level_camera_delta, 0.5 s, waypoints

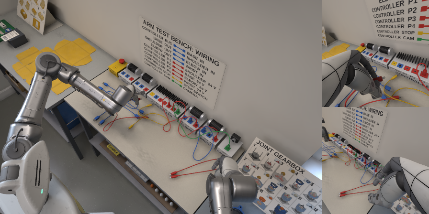R 205 935 399, -32 94 13, 37 0 93, 12, tips 15 31 134, 17 71 135, 7 47 80, -11 43 71. L -127 1072 872, 28 96 8, 25 1 -97, 0, tips 18 -41 122, 19 -62 123, 7 -49 68, -11 -46 60. Base. Camera 2058, 0 79 61, 100 0 0

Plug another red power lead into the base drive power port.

R500500500500500500499t500500500i500500500m500500500r500499500 L493315471499564487500t504469483i507530478m500501501r500501501 B500500500
